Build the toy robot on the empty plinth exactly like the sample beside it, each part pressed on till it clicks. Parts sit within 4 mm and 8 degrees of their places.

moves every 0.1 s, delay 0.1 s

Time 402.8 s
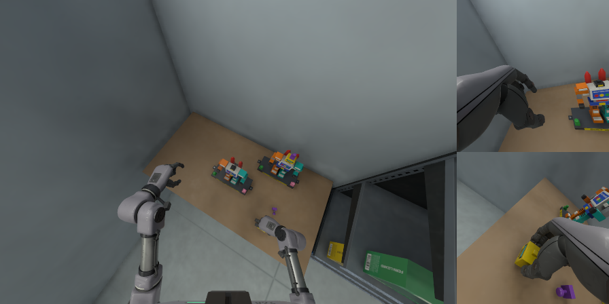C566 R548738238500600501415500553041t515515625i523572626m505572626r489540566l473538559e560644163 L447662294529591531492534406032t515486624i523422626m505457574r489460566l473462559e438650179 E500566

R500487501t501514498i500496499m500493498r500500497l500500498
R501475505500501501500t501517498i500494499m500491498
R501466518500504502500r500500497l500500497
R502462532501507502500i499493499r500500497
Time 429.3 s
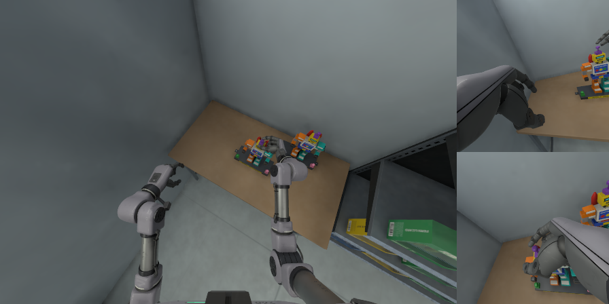C566 R543667334426549546560518578021t514522625i523572626m505544574r489540566l473538559e548652213 L447662294529591531492534406032t515486624i523422626m505457574r489460566l473462559e438650179 E500566

R507473475505488483500t500496500i500504500
R509466468506486479500t501492500i501507500
R508467468506486479500t501490500i501510500
R507465468506485479500t500489500i501510500
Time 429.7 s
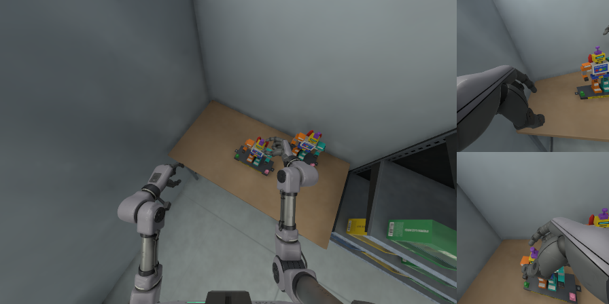C566 R546655322434565538548497588031t515515625i523579626m505544574r489540566l473538560e551653206 L447662294529591531492534406032t515486624i523422626m505457574r489460566l473462559e438650179 E500566

R507469470506486481500t500489500i501511500
R505480481504491488500t500489500i501511500
R502493492501496495500t500491499i501508499
hold
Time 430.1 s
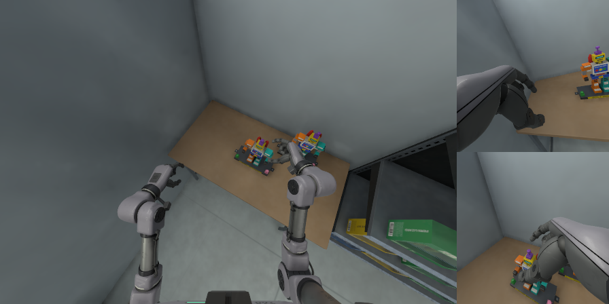C566 R549647313443575533534484593051t515502625i525592626m505544574r489540566l473538560e554653203 L447662294529591531492534406032t515486624i523422626m505457574r489460566l473462559e438650179 E500566

Rt500498500
hold
hold
R500500501
hold
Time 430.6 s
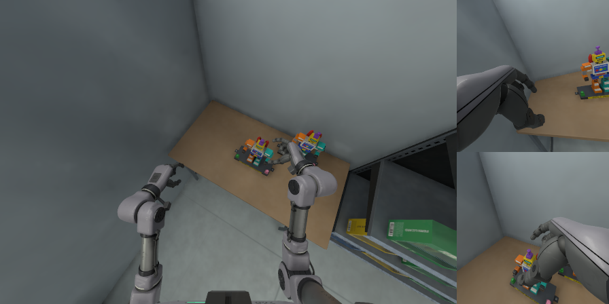C566 R549647313443575533534485593054t515499625i525593625m505544574r489540566l473538560e554653203 L447662294529591531492534406032t515486624i523422626m505457574r489460566l473462559e438650179 E500566

hold
hold
hold
hold
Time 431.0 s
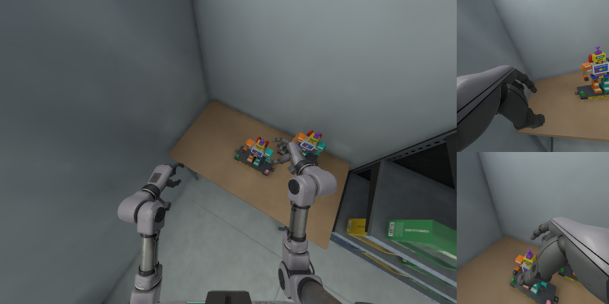C566 R549647314443575533534485593054t515500625i525593625m505544574r489540566l473538560e554653204 L447662294529591531492534406032t515486624i523422626m505457574r489460566l473462559e438650179 E500566

hold
hold
hold
hold
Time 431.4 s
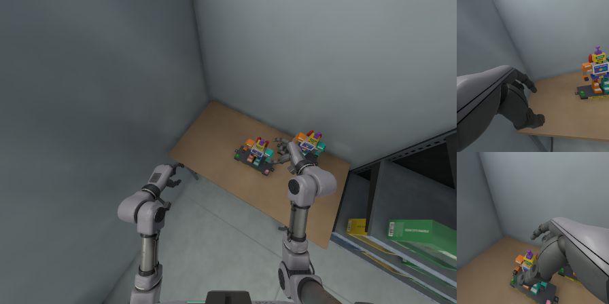C566 R549647314443575533534485593054t515500625i525593625m505544574r489540566l473538560e554653204 L447662294529591531492534406032t515486624i523422626m505457574r489460566l473462559e438650179 E500566

done
